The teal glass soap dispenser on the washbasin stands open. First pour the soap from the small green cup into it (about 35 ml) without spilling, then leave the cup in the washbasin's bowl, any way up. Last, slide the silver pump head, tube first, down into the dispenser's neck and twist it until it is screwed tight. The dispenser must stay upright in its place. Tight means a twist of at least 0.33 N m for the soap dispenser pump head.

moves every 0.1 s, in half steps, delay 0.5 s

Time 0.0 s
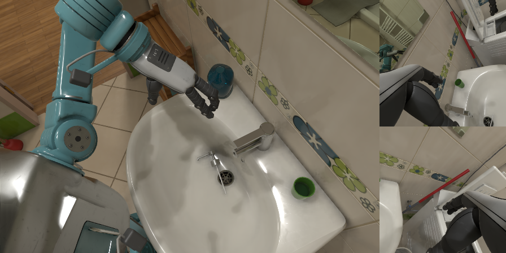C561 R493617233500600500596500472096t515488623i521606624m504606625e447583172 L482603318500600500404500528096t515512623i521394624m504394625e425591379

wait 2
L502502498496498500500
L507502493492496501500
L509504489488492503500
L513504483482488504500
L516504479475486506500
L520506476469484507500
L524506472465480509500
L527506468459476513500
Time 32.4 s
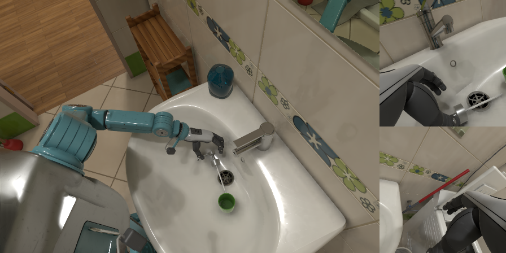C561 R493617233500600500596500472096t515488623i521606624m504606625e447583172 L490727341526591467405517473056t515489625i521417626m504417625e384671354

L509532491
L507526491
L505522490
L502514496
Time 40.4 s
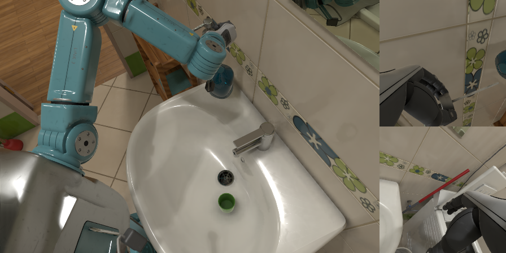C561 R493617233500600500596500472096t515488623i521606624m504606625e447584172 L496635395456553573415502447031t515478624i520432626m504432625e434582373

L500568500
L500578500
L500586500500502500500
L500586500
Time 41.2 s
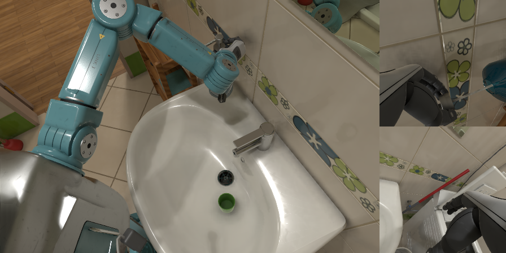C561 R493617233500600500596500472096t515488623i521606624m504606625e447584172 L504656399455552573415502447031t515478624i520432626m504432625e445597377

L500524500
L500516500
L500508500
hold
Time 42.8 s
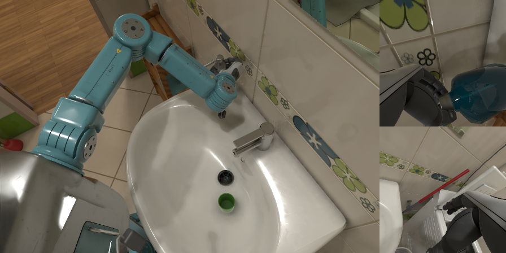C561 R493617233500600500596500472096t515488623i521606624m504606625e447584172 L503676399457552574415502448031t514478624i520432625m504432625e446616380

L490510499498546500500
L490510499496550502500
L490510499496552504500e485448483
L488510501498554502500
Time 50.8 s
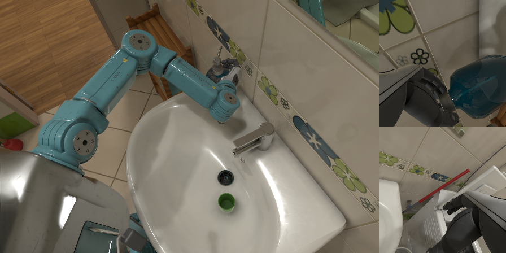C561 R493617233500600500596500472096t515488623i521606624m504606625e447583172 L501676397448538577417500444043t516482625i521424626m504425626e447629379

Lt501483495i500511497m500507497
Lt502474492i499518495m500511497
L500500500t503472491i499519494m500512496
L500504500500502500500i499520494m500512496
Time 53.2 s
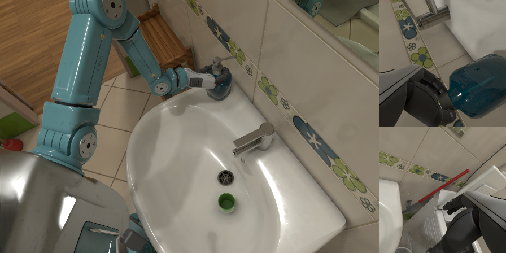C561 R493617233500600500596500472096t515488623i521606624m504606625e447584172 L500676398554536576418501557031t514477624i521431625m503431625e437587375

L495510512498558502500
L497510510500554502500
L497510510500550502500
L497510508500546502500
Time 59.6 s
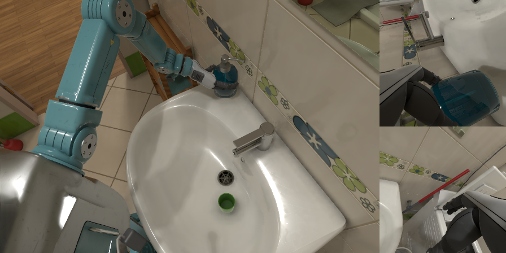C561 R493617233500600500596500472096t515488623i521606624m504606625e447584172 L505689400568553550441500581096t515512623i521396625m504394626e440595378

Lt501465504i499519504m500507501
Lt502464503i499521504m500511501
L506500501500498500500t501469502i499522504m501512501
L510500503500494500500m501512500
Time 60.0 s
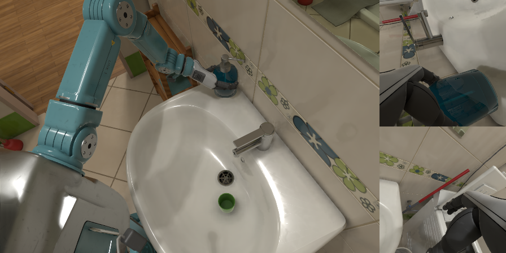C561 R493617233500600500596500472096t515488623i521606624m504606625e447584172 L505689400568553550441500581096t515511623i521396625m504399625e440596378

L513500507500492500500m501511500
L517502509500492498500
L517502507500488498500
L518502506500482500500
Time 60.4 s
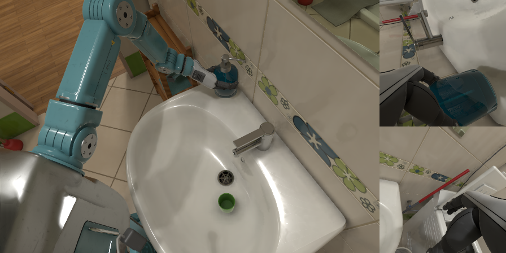C561 R493617233500600500596500472096t515488623i521606624m504606625e447584172 L505689400568553550441500581092t515505625i521397625m504398626e440596378

L518502504500476500500
L518502506500472500500
L520502506500470500500
L520502506502470500500
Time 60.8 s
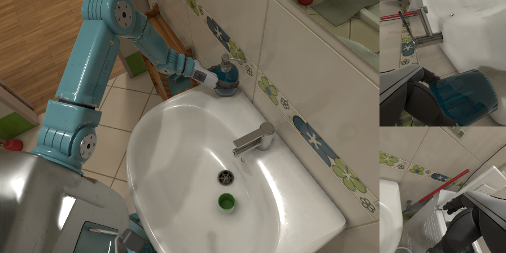C561 R493617233500600500596500472096t515488623i521606624m504606625e447584172 L506689401566553552438500579092t515506625i522398626m504400626e440596378

L517502507502472498500
L517502507500476498500
L515502509500484500500
hold
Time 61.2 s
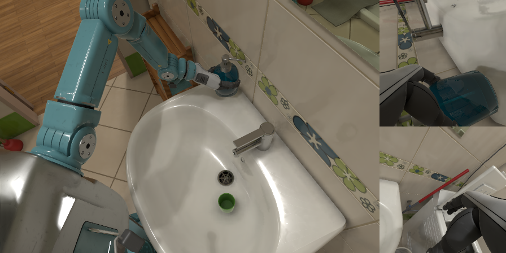C561 R493617233500600500596500472096t515488623i521606624m504606625e447584172 L506689400558554561428500569092t514507624i522399626m505400625e439595378

hold
hold
hold
hold
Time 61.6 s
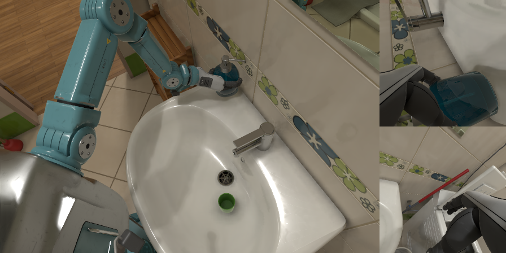C561 R493617233500600500596500472096t515488623i521606624m504606625e447584172 L507689400548553570417500557092t513507624i522400626m504400625e440595378

hold
hold
hold
L515504513500490500500
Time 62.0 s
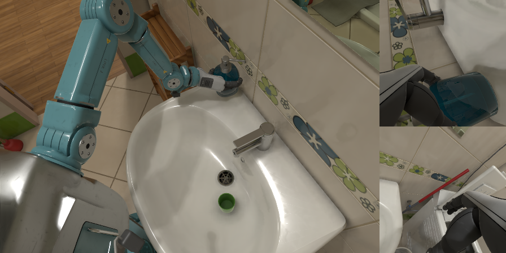C561 R493617233500600500596500472096t515488623i521606624m504606625e447584172 L507689400547553571417500555092t513507624i522400626m504401625e440594378

L515506511500486500500
L513506511500484500500
L513508511500484500500
L513510511500484500500
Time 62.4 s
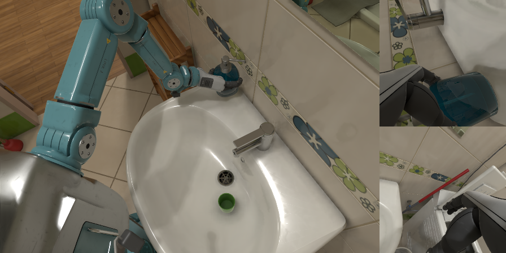C561 R493617233500600500596500472096t515488623i521606624m504606625e447584172 L507689400547553571417500555092t513507624i522400626m504401625e440594378

L513510511500486502500
hold
hold
hold
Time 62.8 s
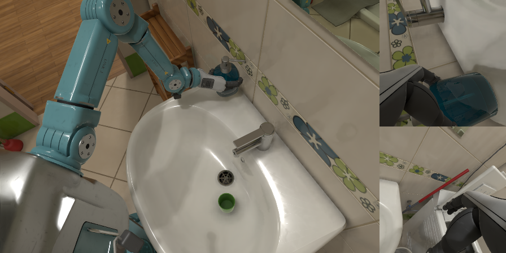C561 R493617233500600500596500472096t515488623i521606624m504606625e447584172 L507689399543553573414500551092t512507624i522400626m504401625e440595378

hold
hold
hold
hold
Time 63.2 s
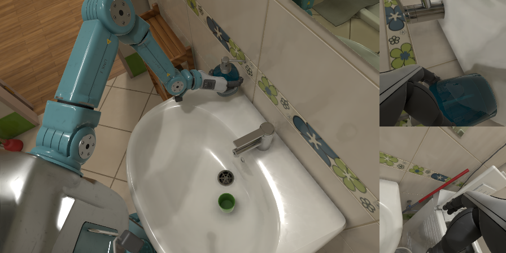C561 R492617233500600500596500472096t515488623i521606624m504606625e447584172 L507689399539553575411500546092t510508624i522400626m504401625e440595378

hold
hold
hold
hold
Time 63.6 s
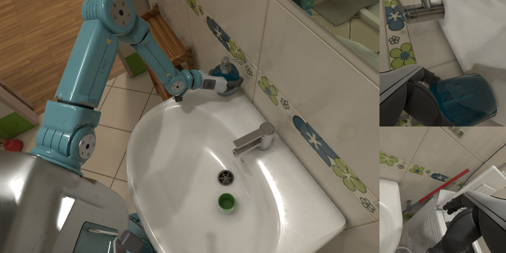C561 R492617233500600500596500472096t515488623i521606624m504606625e447584172 L507689399539553575411500546092t510508624i522400626m504401625e440595378

hold
hold
hold
hold
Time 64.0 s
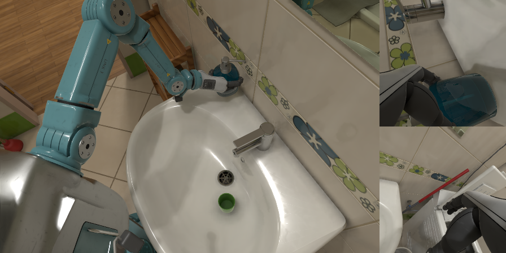C561 R492617233500600500596500472096t515488623i521606624m504606625e447584172 L507689399539553575411500546092t510508624i522400626m504401625e440595378

hold
hold
hold
hold
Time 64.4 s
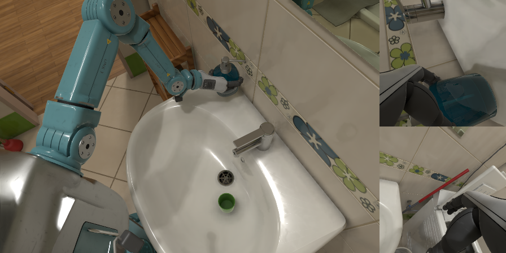C561 R492617233500600500596500472096t515488623i521606624m504606625e447584172 L507689399539553575411500546092t510508624i522400626m504401625e440595378

hold
hold
L505506510502504500500
L497504508502514500500
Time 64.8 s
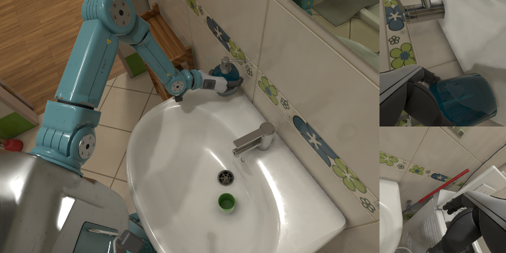C561 R492617233500600500596500472096t515488623i521606624m504606625e447584172 L507689399539553575411500546092t510508624i522400626m504401625e440595378

L490504505500524500500
L482502500500530502500
L480498498500532502500t501467502m501509500
L484494503500532502500
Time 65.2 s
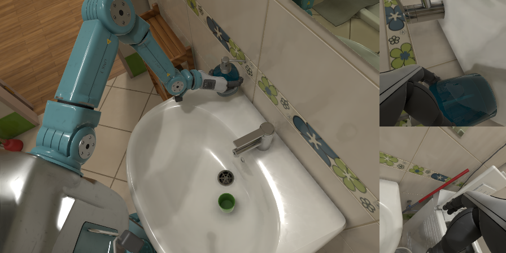C561 R492617233500600500596500472096t515488623i521606624m504606625e447584172 L507689399539553575411500546092t510508624i522400626m504401625e440595378

L487494507500538500500
L487496507502542500500t498468502i499520503
L486498505502546500500
L488496505500546500500
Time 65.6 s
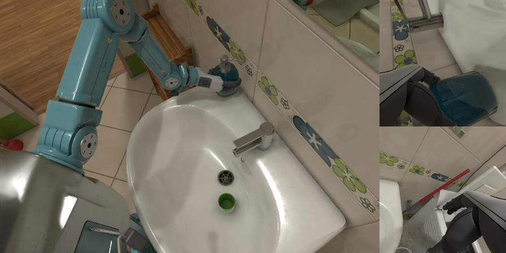C561 R493617233500600500596500472096t515488623i521606624m504606625e447584172 L505689399552553567421501561092t514507624i521399626m504400626e439594378

L490498505500540500500
L492500503500532500500t498469502i498521503
L494504499500518500500
L498506500
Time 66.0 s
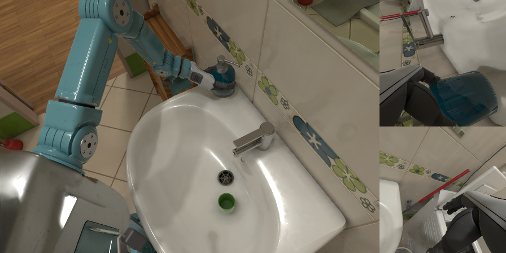C561 R493617234500600500596500472096t515488623i521606624m504606625e447584172 L503689399568553550440500580092t514506624i522399626m504400626e438595378

hold
L498504500
hold
hold
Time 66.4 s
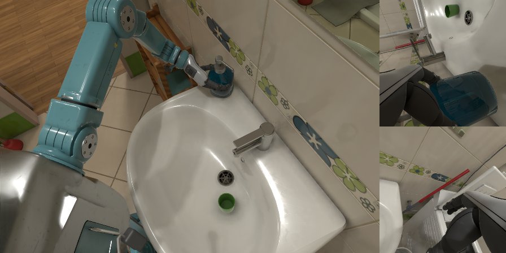C561 R493617234500600500596500472096t515488623i521606624m504606625e447584172 L501689400580553528467500594092t513506624i523399626m505400625e440599379

hold
hold
hold
hold
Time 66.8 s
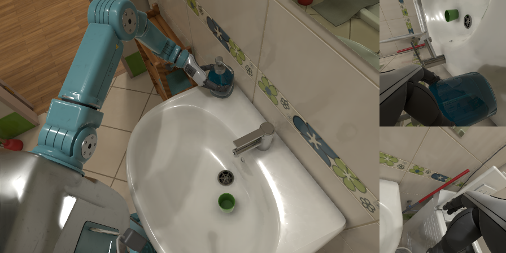C561 R493617233500600500596500472096t515488623i521606624m504606625e447583172 L501689400581553526469500595092t510506624i522399626m504399625e440601379

Lt502480503i499514503m501507501
Lt500496501i500503501m500502500
Lt500501500i500499500m500499500
Lt500501500i500499500m500499500
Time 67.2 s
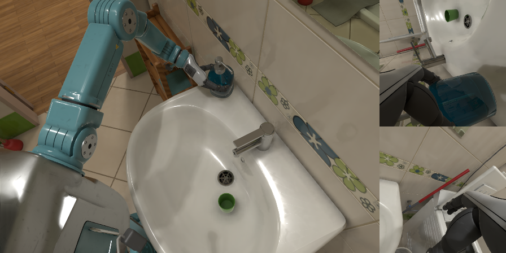C561 R493617233500600500596500472096t515488623i521606624m504606625e447584172 L501689400580553526469500595092t509506624i522399626m504399625e440601379

Lt501500500i500499500m500498500
Lt501500500i500498499m500497500
Lt500501500m500497500
Li500498499
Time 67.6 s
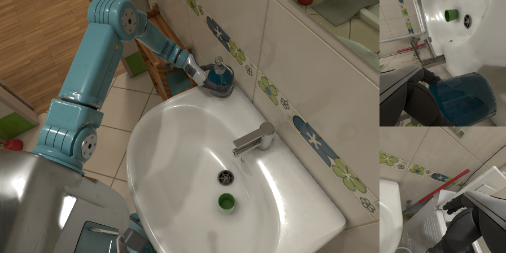C561 R493617233500600500596500472096t515488623i521606624m504606625e447584172 L501689400580553526469500595093t509507624i522398626m504399626e440601379

Lt499501500i500497499
Lt499499500i500496499
L498498500i500495498
L486492495i500497499
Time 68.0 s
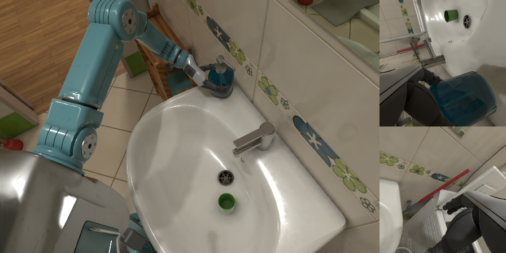C561 R493617233500600500596500472096t515488623i521606624m504606625e447584172 L500690400580553526469500595096t510509623i522398625m504396625e440601379

L471486489t500498501
L457478486t502500500
L449470484t504501500
L449460484t505502500
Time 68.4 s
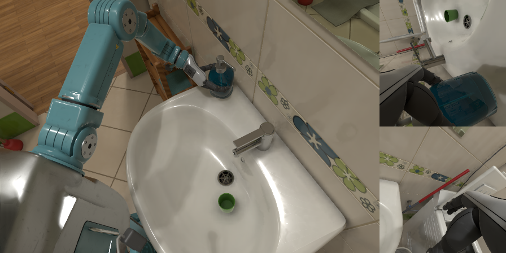C561 R493617233500600500596500472096t515488623i521606624m504606625e447584172 L500690400580553526469500595096t509512622i522397625m504394625e440601379

L453448486i499500500
L459432488t503501500e500440472
L463422489
L467422489
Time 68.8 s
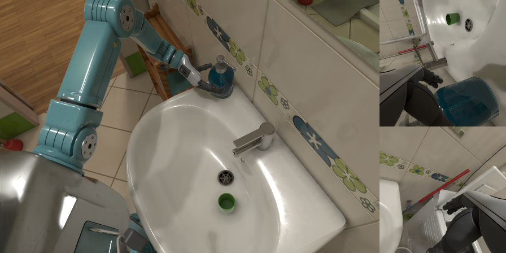C561 R493617233500600500596500472096t515488623i521606624m504606625e447584172 L495687398580553526469500595096t509510623i522394624m504394625e440596378

L473434492
L480452494
L488470497
L494486498
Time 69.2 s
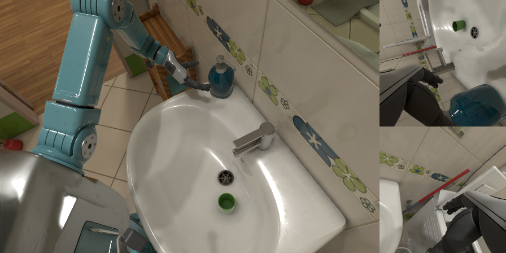C561 R493617233500600500596500472096t515488623i521606624m504606625e447583172 L485676394580553527469500595096t514512623i521394624m504394625e439585374

hold
hold
hold
hold
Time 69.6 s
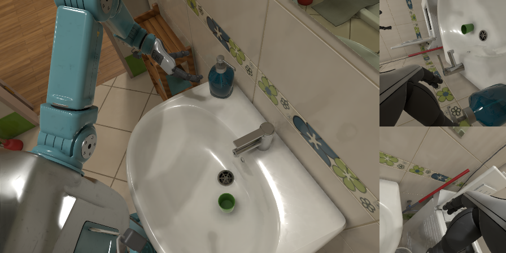C561 R493617233500600500596500472096t515488623i521606624m504606625e447583172 L479662392580553527469500595096t515512623i521394624m504394625e438574367

hold
hold
hold
hold
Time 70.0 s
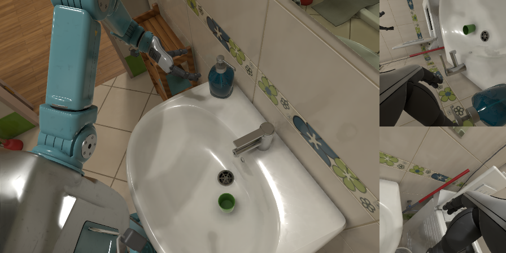C561 R493617233500600500596500472096t515488623i521606624m504606625e447583172 L478660392580553526469500595096t515512623i521394624m504394625e437572366

hold
hold
hold
hold
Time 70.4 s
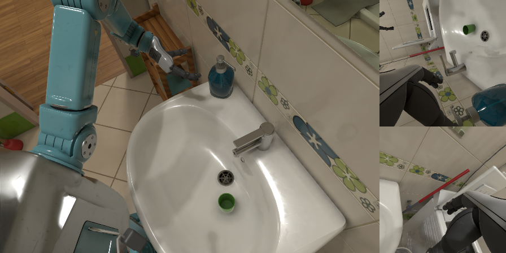C561 R493617233500600500596500472096t515488623i521606624m504606625e447583172 L478660392580553526469500595096t515512623i521394624m504394625e437573366

hold
hold
hold
hold
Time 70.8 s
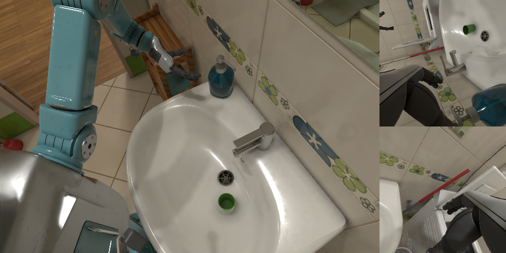C561 R493617233500600500596500472096t515488623i521606624m504606625e447583172 L478660392580553526469500595096t515512623i521394624m504394625e437573366

hold
hold
hold
hold
